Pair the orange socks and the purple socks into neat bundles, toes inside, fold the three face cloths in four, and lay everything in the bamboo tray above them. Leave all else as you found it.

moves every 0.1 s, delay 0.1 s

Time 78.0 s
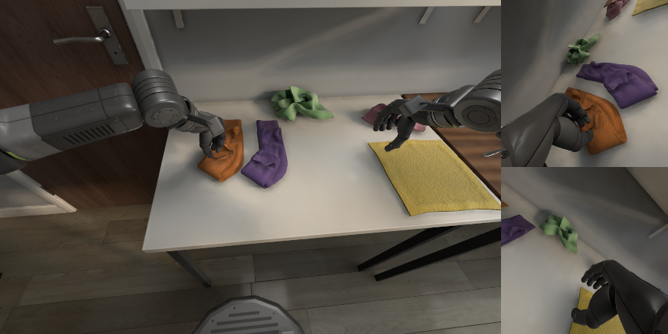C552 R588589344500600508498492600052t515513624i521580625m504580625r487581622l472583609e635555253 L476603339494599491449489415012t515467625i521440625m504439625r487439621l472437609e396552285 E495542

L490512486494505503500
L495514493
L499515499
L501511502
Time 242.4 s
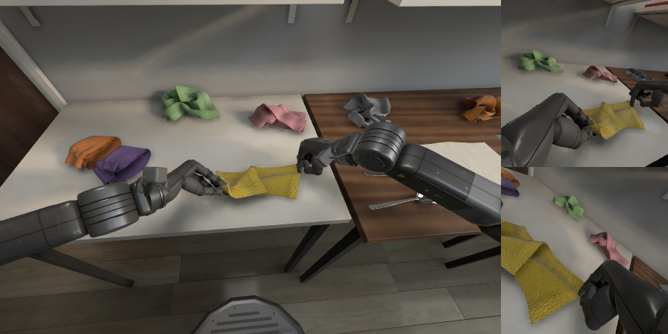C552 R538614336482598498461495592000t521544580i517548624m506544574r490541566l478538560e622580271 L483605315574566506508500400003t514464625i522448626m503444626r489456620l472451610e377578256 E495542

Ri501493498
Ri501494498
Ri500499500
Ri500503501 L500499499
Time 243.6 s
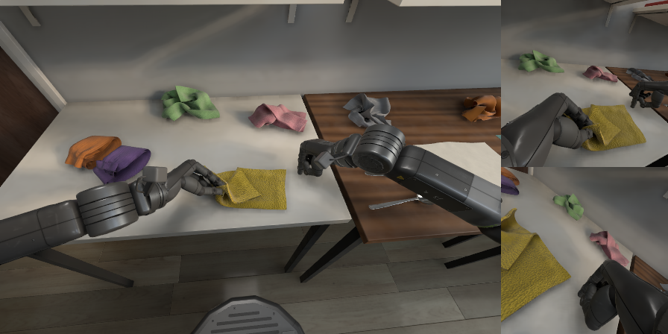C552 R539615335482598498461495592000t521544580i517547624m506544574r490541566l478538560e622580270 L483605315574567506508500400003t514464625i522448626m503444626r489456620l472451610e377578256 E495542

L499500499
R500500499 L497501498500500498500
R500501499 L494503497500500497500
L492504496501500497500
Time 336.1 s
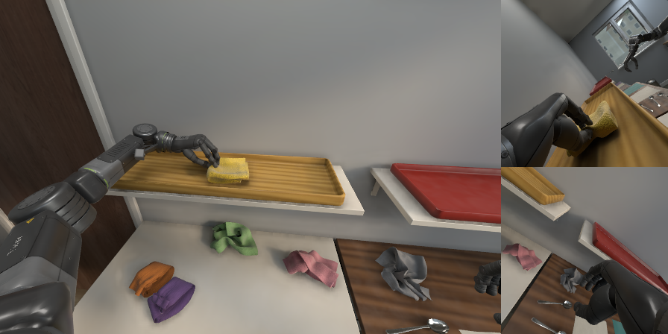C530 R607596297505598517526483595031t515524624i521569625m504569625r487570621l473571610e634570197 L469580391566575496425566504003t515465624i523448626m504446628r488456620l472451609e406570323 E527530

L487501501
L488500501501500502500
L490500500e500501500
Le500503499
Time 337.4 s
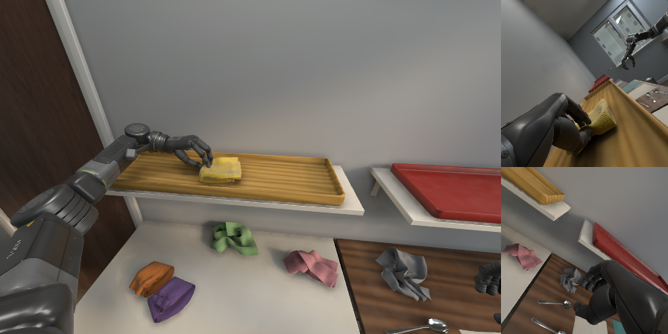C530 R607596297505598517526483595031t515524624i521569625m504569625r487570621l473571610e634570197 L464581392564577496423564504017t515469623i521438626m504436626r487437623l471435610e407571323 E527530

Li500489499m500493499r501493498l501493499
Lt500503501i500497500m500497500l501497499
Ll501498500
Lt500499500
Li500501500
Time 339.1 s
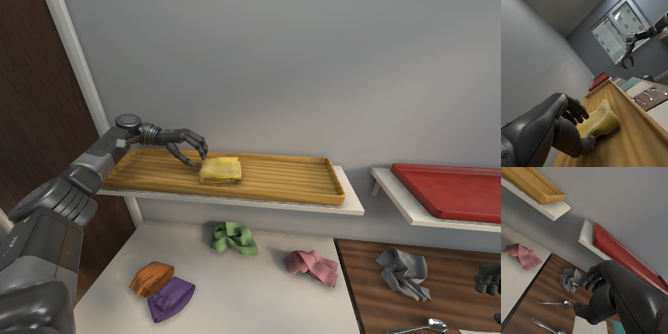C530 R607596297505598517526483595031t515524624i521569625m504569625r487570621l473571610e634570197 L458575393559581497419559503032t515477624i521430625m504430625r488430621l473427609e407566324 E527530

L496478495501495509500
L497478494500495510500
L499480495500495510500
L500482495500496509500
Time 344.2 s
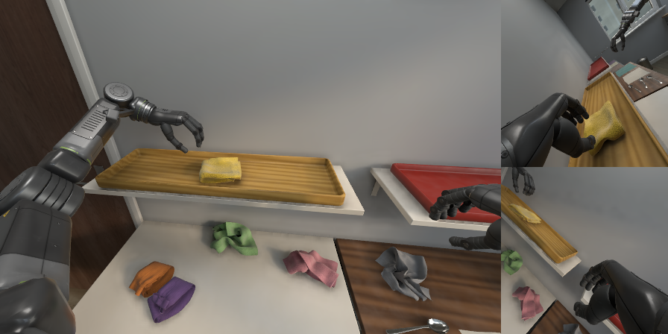C530 R586568317491589544482455588031t515524624i521569625m504569625r487570621l473571610e627524205 L456564391543590502410543495032t515477624i521430625m504430625r488430621l473427609e405560323 E527530

R480500526506489503500
R480500527506489503500e492489533
R479500528506489502500e482476538
R480500529506489502500e470464541
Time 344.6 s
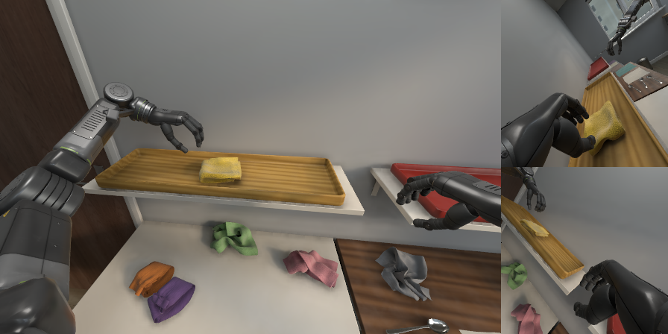C530 R578569328481585548471448580031t515524624i521569625m504569625r487570621l473571610e623519218 L456564391542591502410543495032t515477624i521430625m504430625r488430621l473427609e405560323 E527530

R480499530506489502500e472474542
R480498531506490502500e483494540
R480501530505491502500e493511537
R482500530504491503500e495516535
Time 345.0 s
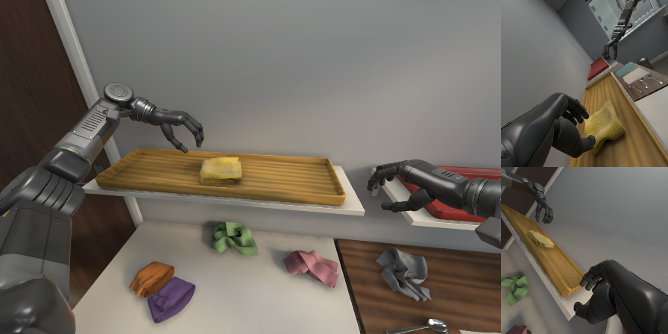C530 R569569341471581551461442571031t515524624i521569625m504569625r487570621l473571610e615514234 L456564391543590502410543495032t515477624i521430625m504430625r488430621l473427609e405560322 E527530

R483500530504492503500e495518535
R483500529504492502500e494519533
R482500529504493502500e492518533
R483500528504493502500e488515532
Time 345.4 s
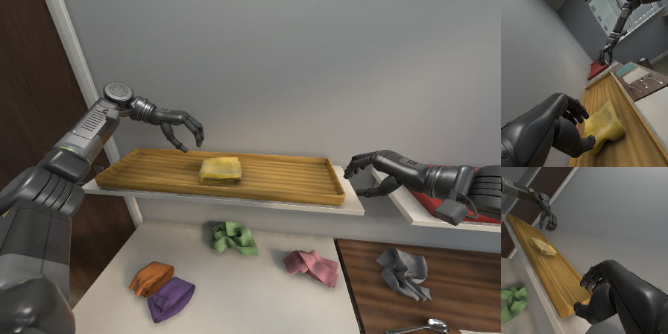C530 R561569353463578551455437564031t515524624i521569625m504569625r487570621l473571610e612520247 L456564390542591502410543495032t515477624i521430625m504430625r488430621l473427609e404560322 E527530

R484500525503494502500e486513529
R486500523503494502500e487514526
R489500518502496502500e490514521
R495499510502498501500
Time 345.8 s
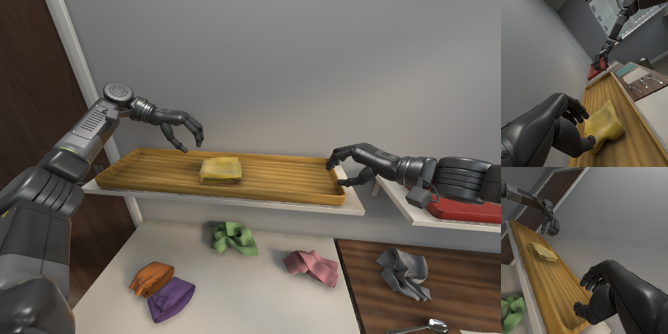C530 R555570363457575550452434557031t515524624i521569625m504569625r487570621l473571610e607525257 L456564390543590502410543495032t515477624i521430625m504430625r488430621l473427609e405560322 E527530

hold
hold
hold
hold
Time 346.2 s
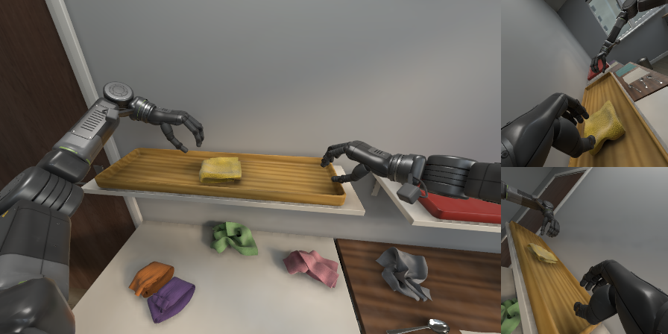C530 R554570365456574551451433556031t515524624i521569625m504569625r487570621l473571610e607526258 L456564390543590502410543495032t515477624i521430625m504430625r488430621l473427609e404560322 E527530

hold
hold
R502499498
hold
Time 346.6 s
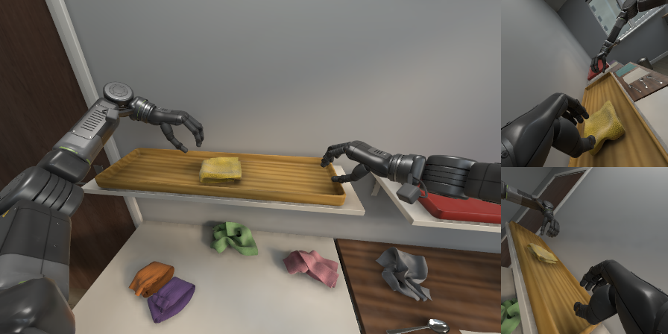C530 R554570365456574551451433556031t515524624i521569625m504569625r487570621l473571610e607526258 L456564390543590502410543495032t515477624i521430625m504430625r488430621l473427609e405560322 E527530

hold
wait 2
E503506
E515525
E531551
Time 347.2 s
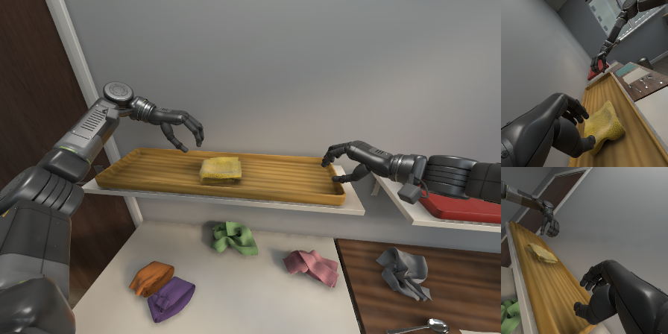C531 R555570365456574551452433557031t515524624i521569625m504569625r487570621l473571610e607526257 L457563391543590501410543496032t515477624i521430625m504430625r488430621l473427609e405560323 E527531

E542569
E540565
E526543
hold
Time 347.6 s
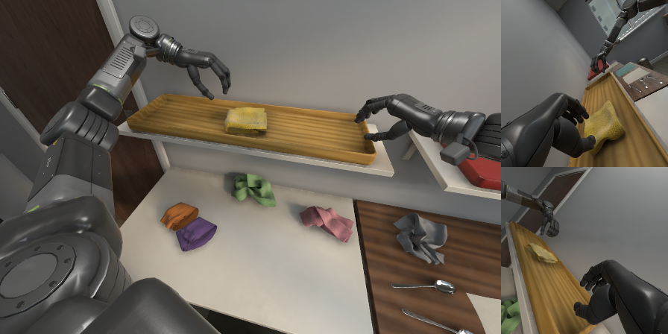C545 R576564356465574557461433563031t515524624i521569625m504569625r487570621l473571610e610520242 L483558398542590495410543510032t515477624i521430625m504430625r488430621l473427609e421555339 E536545

hold
hold
hold
hold
hold
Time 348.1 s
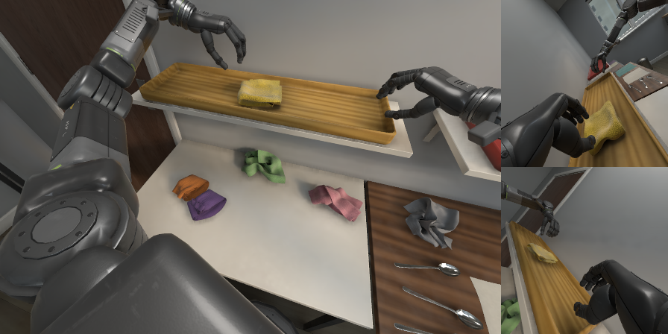C548 R580563355467574558463433564031t515524624i521569625m504569625r487570621l473571610e611519239 L488557399542590493410543513032t515477624i521430625m504430625r488430621l473427609e424554341 E538548

L493497489501497501500t500504500i500496500m500495500r500495500l500496500
L487496480501494501500t500510500i500490500m500490500r500490500l500491500e467500483
L481495473500492501500t500515500i500485500m500485500r500487501l500485500
L479496470500491501500m500488500r500488500l501491500
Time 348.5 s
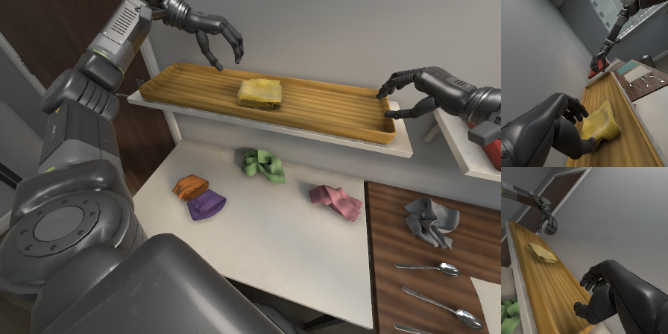C548 R579563355467574558463433564031t515524624i521569625m504569625r487570621l473571610e611519239 L484556393541591497409541507050t515486624i521420625m504420625r488420621l472417610e414554335 E538548

L479497469500491501500l501496500
L479497469500491501500l500498499
L479497469500490501500r500499500
L478497468500490502500
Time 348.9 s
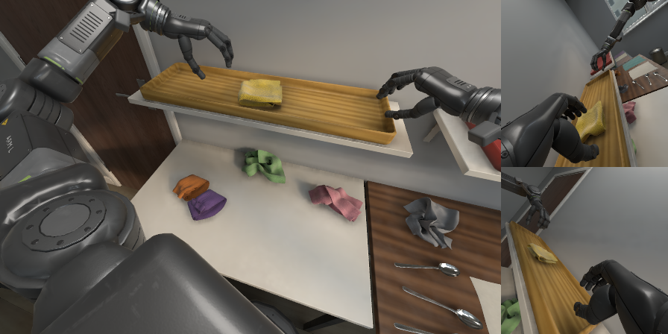C548 R580563355467574558463433564031t515524624i521569625m504569625r487570621l473571610e611519239 L475556382540592502408540495064t515492624i521414625m504414625r487413621l473412609e399552322 E538548

L476498467500490502500l500499500
L476498466500489502500
L475500466499489502500e474493453
L475504466499489502500e478494452
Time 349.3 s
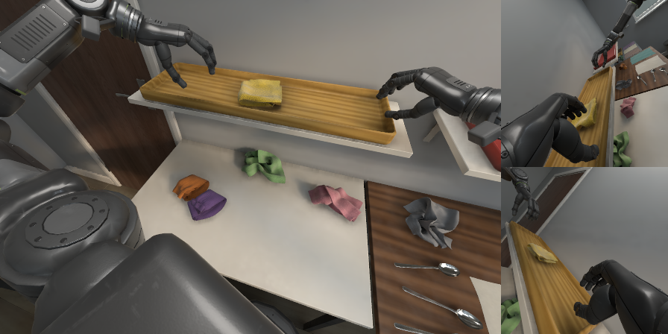C548 R580563355467574558463433564031t515524624i521569625m504569625r487570621l473571610e611519240 L466556370536593508409537482064t515493624i521414625m504414625r487413621l473411609e387547304 E538548

L474512466499489502500
L474521465499489503500
L475529466499490503500
L476536468499490503500
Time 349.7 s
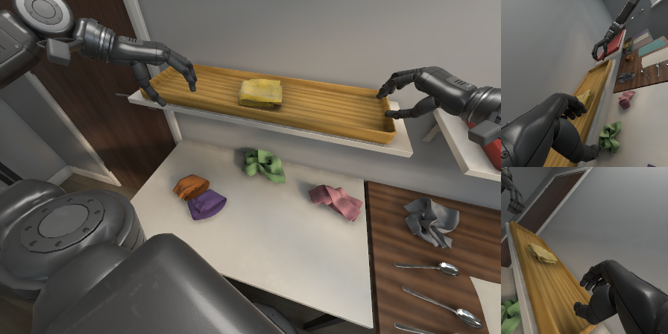C548 R580563355467574558463433564031t515524624i521569625m504569625r487570621l473571610e611519240 L455563357532594512412534468064t515493624i521414625m504414625r487413621l473411609e380545282 E538548

L479540473499490503500
L483542478499491503500
L488542484499493502500
L491543489499494501500
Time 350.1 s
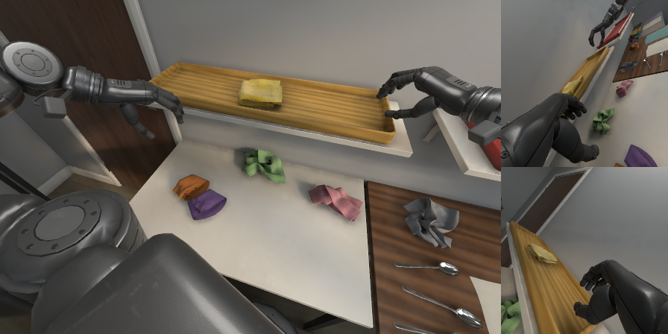C548 R580563355467574558463433564031t515524624i521569625m504569625r487570621l473571610e611519240 L448580348527595514415531457064t515493624i521414625m504414625r487413621l473411609e379546265 E538548

L493544492500495500500
L495546493500496500500
L496547494500496500500
L497549495500496501500
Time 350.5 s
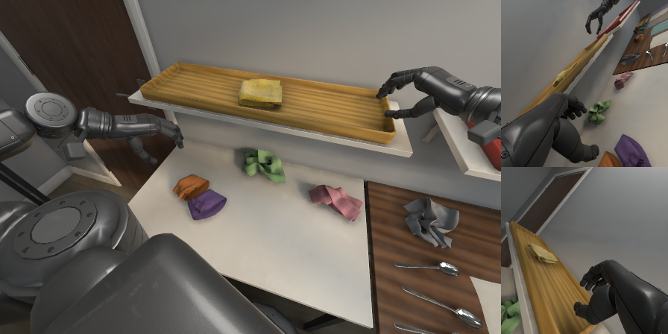C548 R580563355467574558463433564031t515524624i521569625m504569625r487570621l473571610e611519240 L445598346527595516418531451064t515493624i521414625m504414625r487413621l473411609e379550260 E538548

L497549496500497501500
L498547497500497501500
L499545498500497500500
L501542498500497500500
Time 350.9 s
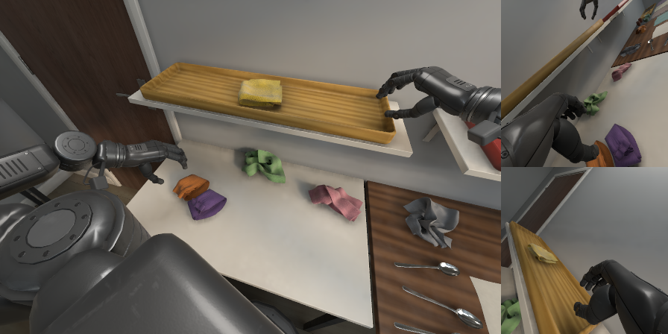C548 R580563355467574558463433564031t515524624i521569625m504569625r487570621l473571610e611519240 L444617345526595517421531448064t515493624i521414625m504414625r487413621l473411609e379556260 E538548

L502541499501497500500
L503539500501498500500
L503537501501498500500
L504535501501498499500e503522507
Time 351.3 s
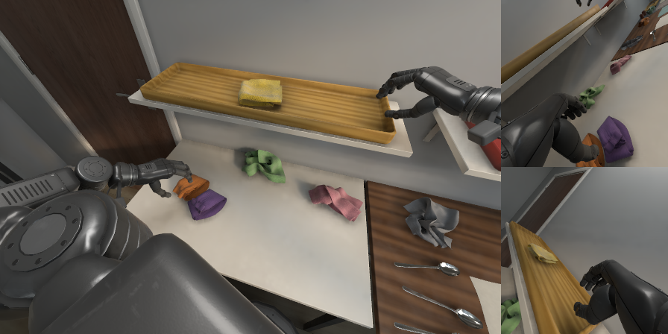C548 R580563355467574558463433564031t515524624i521569625m504569625r487570621l473571610e611519240 L444633345526595519422532445064t515493624i521414625m504414625r487413621l473411609e379564262 E538548

L504533502
L504530502501498499500
L505528502
L505524502
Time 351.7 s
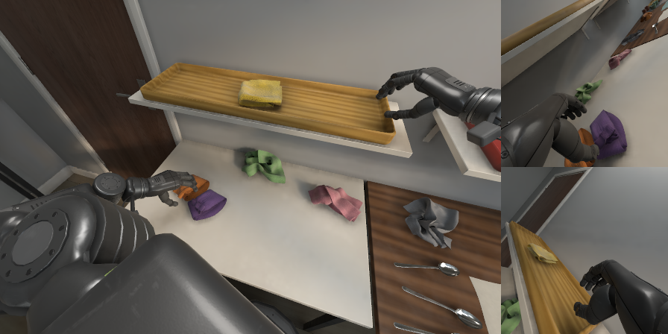C548 R580563355467574558463433564031t515524624i521569625m504569625r487570621l473571610e611520240 L446647346527594520424533444064t515493624i521414625m504414625r487413621l473411609e381574264 E538548

L504514501
L502505500500500500500
R501499499
hold
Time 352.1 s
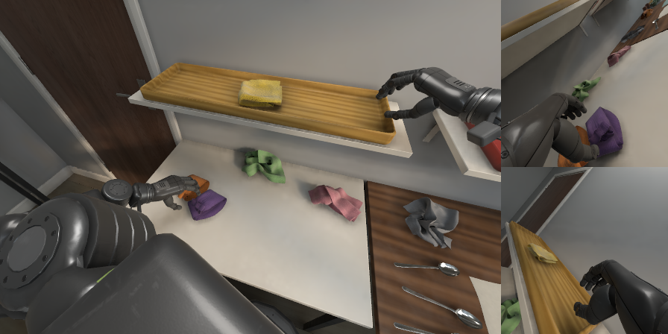C548 R580563355467574558463433564031t515524624i521569625m504569625r487570621l473571610e611520240 L447651346527594520424533444064t515493624i521414625m504414625r487413621l473411609e382577265 E538548

hold
hold
hold
L500499501
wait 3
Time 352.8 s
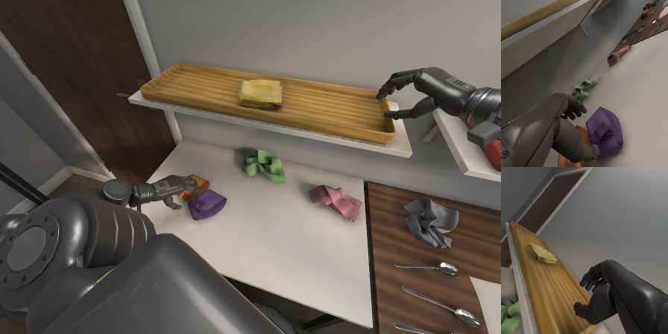C548 R580563355467574558463433564031t515524624i521569625m504569625r487570621l473571610e611519240 L446651346527594520424533444064t515493624i521414625m504414625r487413621l473411609e382577265 E538548

R503500488499502499500
R506500475498505499500
R508498465497508499500 L501498499
R508499461496508499500
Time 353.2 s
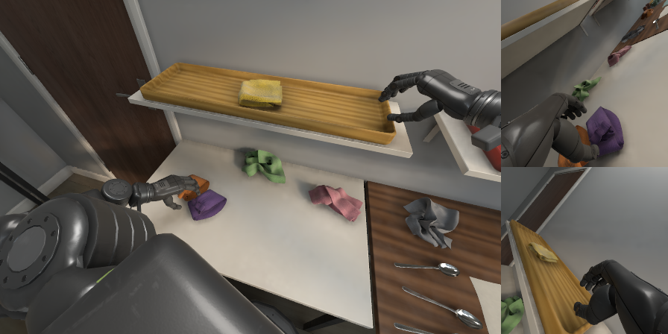C548 R581563349470576558465434567031t515524624i521569625m504569625r487570621l473571610e615518231 L447651346527594520424533444064t515493624i521414625m504414625r487413621l473411609e382577264 E538548

R508500459496509498500
R508501458496510498500
R509502457496511498500
R510502456495511499500
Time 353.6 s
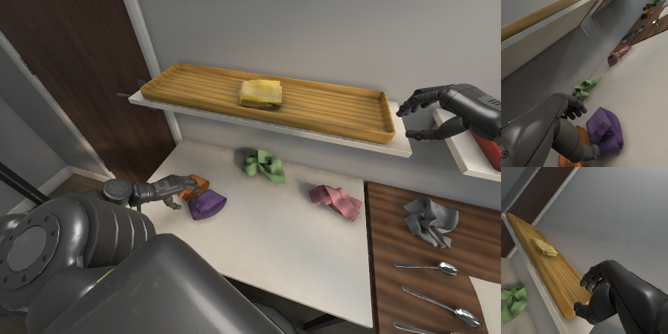C548 R584564333480579558473439574031t515524624i521569625m504569625r487570621l473571610e623522214 L446650347527594520424534444064t515493624i521414625m504414625r487413621l473411609e382577265 E538548

R512503456495511499500
R512503457495512499500
R513504458494513499500
R514505461494513499500
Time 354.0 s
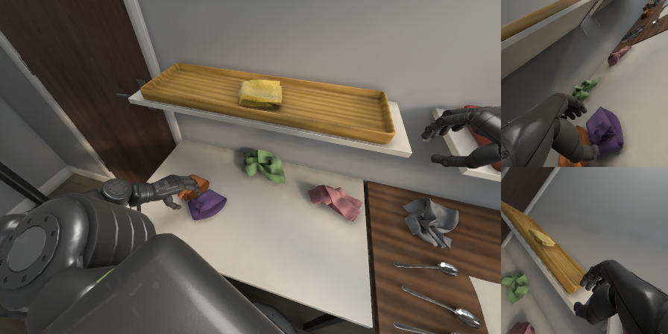C548 R589565316490583555485444582031t515524624i521569625m504569625r487570621l473571610e626528196 L446650347527594520424534444064t515493624i521414625m504414625r487413621l473411609e382577265 E538548

R515506464494512500500e497503465
R516508466494512500500e496504468
R517512468494513500500e497508470
R517518470494514500500
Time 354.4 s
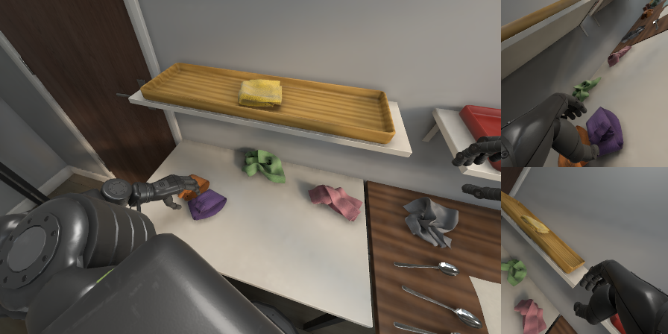C548 R595567301500587549499451587031t515524624i521569625m504569625r487570621l473571610e625531183 L446650347527594520424534444064t515493624i521414625m504414625r487413621l473411609e382577265 E538548

R517525472495514501500
R516530473495514501500
R516535475495513501500
R515537478495513501500
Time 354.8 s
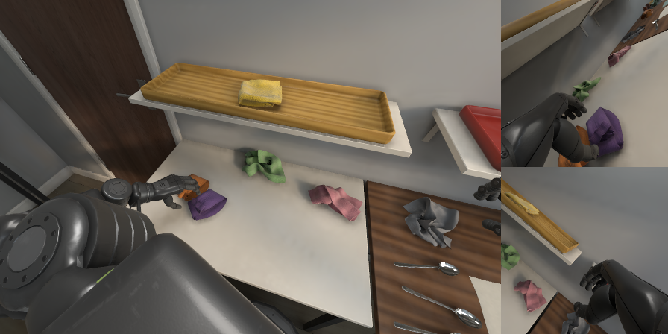C548 R601578290508590543517456588031t515524624i521569625m504569625r487570621l473571610e625539175 L446650347527594520424534444064t515493624i521414625m504414625r487413621l473411609e382577266 E538548

R515539480495513501500
R514539482496512501500
R514539484496511501500
R512537487497510501500e501516498
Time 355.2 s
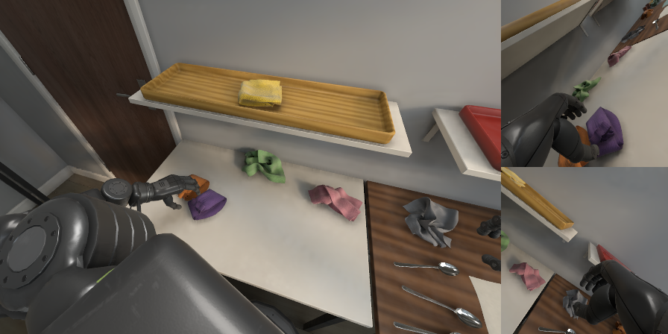C548 R607593282513592536532462587031t515524624i521569625m504569625r487570621l473571610e625546172 L446650347527594520424534444064t515493624i521414625m504414625r487413621l473411609e382577266 E538548

R512534490497510501500e502517501
R511530492497509501500
R507519495
R503507498499502500500
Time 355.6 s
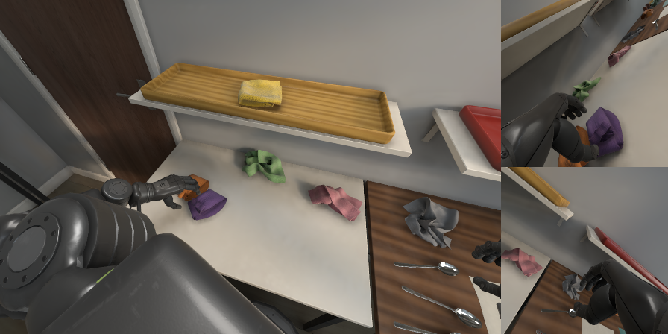C548 R611606277516594531543466583031t515524624i521569625m504569625r487570621l473571610e625551172 L446650347527594520424533444064t515493624i521414625m504414625r487413621l473411609e382577266 E538548

hold
hold
hold
R501500501
hold
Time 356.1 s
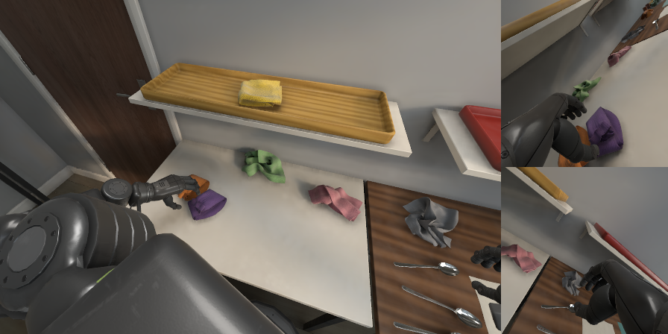C548 R611607277516594530544466583031t515524624i521569625m504569625r487570621l473571610e625551172 L446650347527594520424534444064t515493624i521414625m504414625r487413621l473411609e382577266 E538548

R502501503
hold
hold
R501500501
hold
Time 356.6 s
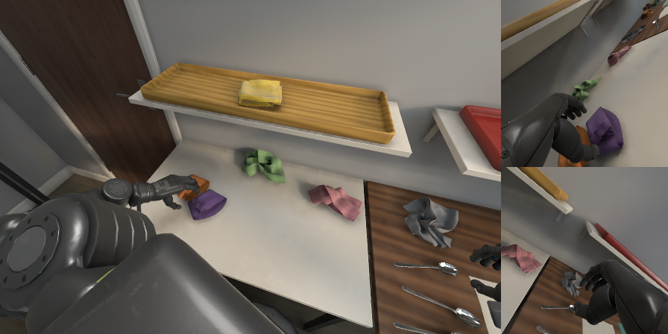C548 R611607278516594530544466583031t515524624i521569625m504569625r487570621l473571610e626551173 L446650347527594520424534444064t515493624i521414625m504414625r487413621l473411609e382577266 E538548

hold
L503500501
L508500502 B498502504
L514499504500501500500 B496505508
L516499505500502500500 B494506511
L515500505500502499500 B495506510
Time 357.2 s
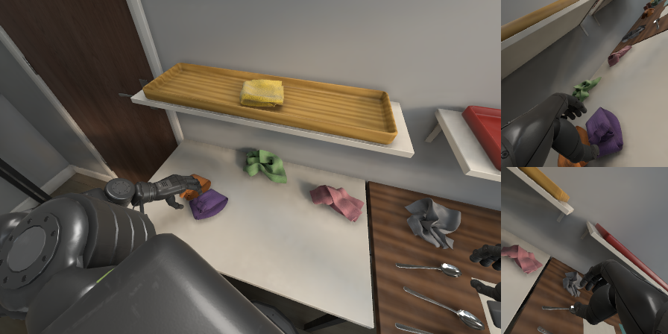C548 R611607278516594530544466583031t515524624i521569625m504569625r487570621l473571610e625551173 L449650348527594520424533444064t515493624i521414625m504414625r487413621l473411609e380576269 E538548

L510500503
L506499502500501500500
L504499501
hold
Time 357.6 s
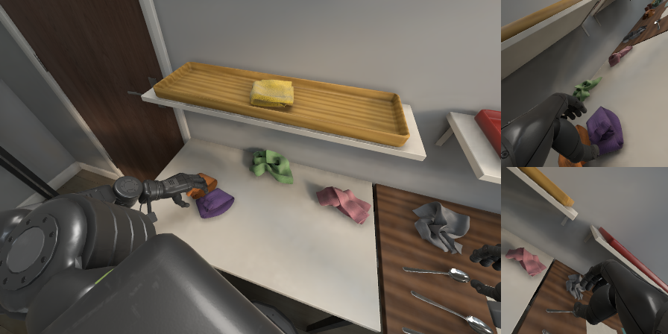C548 R612607278516594530544466583031t515524624i521569625m504569625r487570621l473571610e626551173 L454650349528594520423534446064t515493624i521414625m504414625r487413621l473411609e382576273 E538548

hold
hold
hold
hold
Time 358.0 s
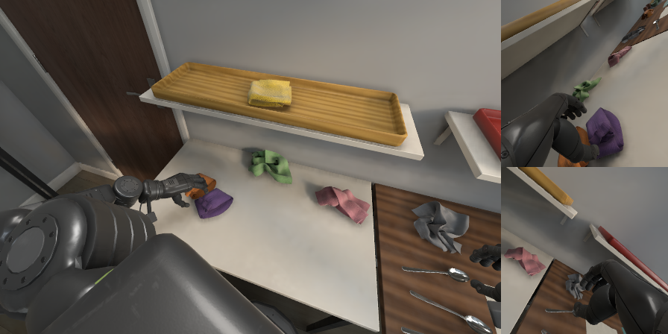C548 R611607277516594530544466583031t515524624i521569625m504569625r487570621l473571610e625551173 L453650349528594520423534446064t515493624i521414625m504414625r487413621l473411609e381577272 E538548

hold
hold
hold
hold
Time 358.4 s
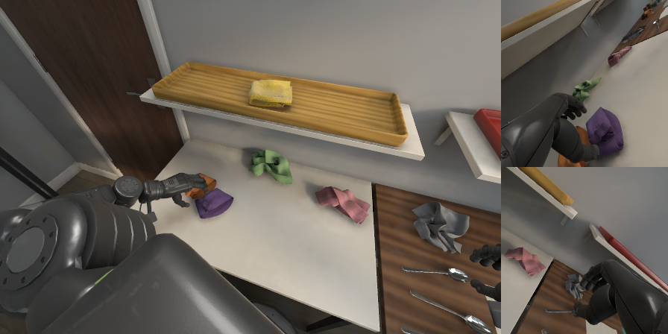C548 R611607278516594530544466583031t515524624i521569625m504569625r487570621l473571610e626551173 L453650349528594520423534446064t515493624i521414625m504414625r487413621l473411609e381577272 E538548

E490499
E465498
E433496
E408494
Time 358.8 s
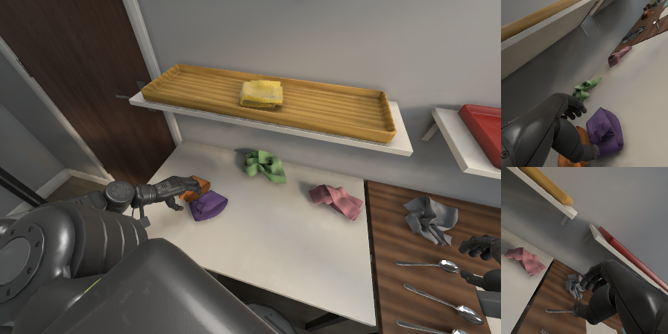C547 R605607290513594532534466588031t515524624i521569625m504569625r487570621l473571610e632551188 L439650342525594523430534437064t515493624i521414625m504414625r487413621l473411609e377577258 E531548

E401493
E416494
E447496
hold
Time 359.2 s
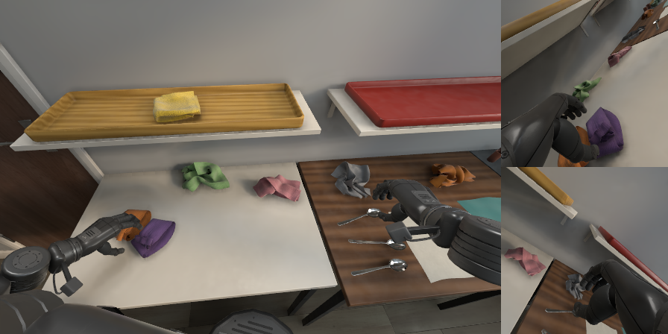C546 R576608323500594534500466594031t515524624i521569625m504569625r487570621l473571610e638551238 L403651312515594530457534416064t515493624i521414625m504414625r487413621l473411609e376577211 E510546

hold
hold
hold
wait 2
B499501502
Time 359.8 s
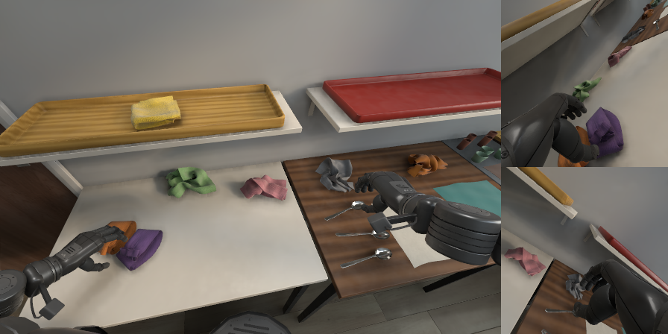C546 R573608326499594534497466594031t515524624i521569625m504569625r487570621l473571610e637551242 L400651309514594531460534415064t515493624i521414625m504414625r487413621l473411609e376577207 E508546

B494506511
B485516527
B475526544
B467533557
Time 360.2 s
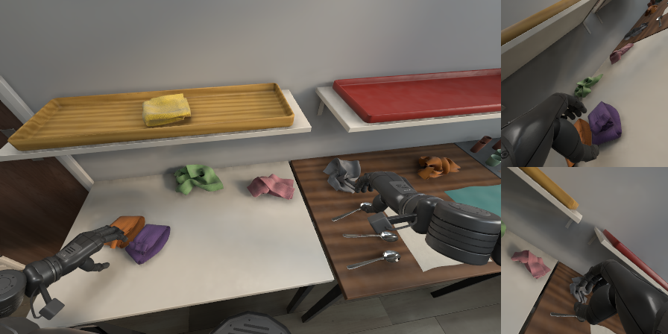C546 R572609325498594534497466594031t515524624i521569625m504569625r487570621l473571610e635551241 L399651308513594530460533415064t515493624i521414625m504413625r487413621l473411609e373577205 E508546

B464536563
B463536564
B466533560
B473526548
